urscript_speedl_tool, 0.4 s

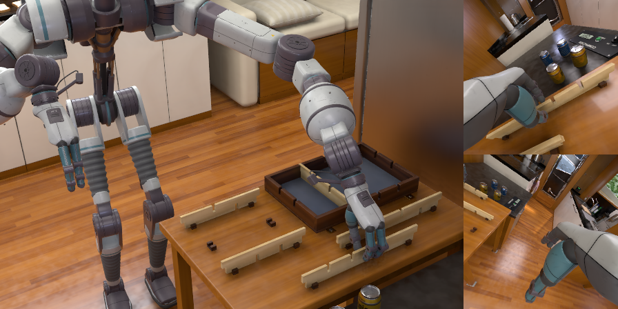R -431 842 1376, 0 100 0, 41 0 -91, 119, tips 21 -14 152, 30 130 154, 6 130 155. L 304 1078 1318, 3 100 -4, -51 4 86, 21, tips 22 -37 153, 30 -79 154, 6 -76 154. Base. Camera 1123, -2 51 86, 100 3 0

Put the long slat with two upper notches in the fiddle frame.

speedl(in_tool([0.000, 0.000, 0.000, 0.00, 0.00, 0.00]), a=5) # right
rq_move(0) # right
set_thumb([0.000, 0.000, 0.000]) # right
set_index([0.000, 0.000, 0.000]) # right
set_middle([0.000, 0.000, 0.000]) # right
speedl(in_tool([0.000, 0.002, 0.027, 0.00, 0.00, 0.00]), a=5) # left
rq_move(236) # left
set_thumb([0.000, -0.009, 0.000]) # left
set_index([0.000, 0.015, 0.000]) # left
set_middle([0.000, 0.013, 0.001]) # left
set_base([0.000, 0.000, 0.000])
